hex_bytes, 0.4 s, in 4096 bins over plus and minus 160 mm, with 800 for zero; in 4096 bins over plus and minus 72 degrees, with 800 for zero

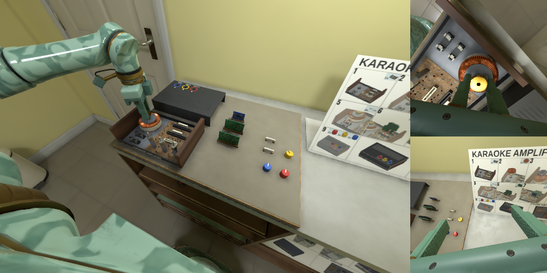R 400 82 144, 4 71 70, 100 0 -7, 110. L -210 326 392, 0 100 0, -10 0 99, 27. Base. Head 24 49. Camera 1261, 0 76 65, 100 0 0

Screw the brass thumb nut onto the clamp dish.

8008008008008008000008037F982B7FF80089DD81800800800800800
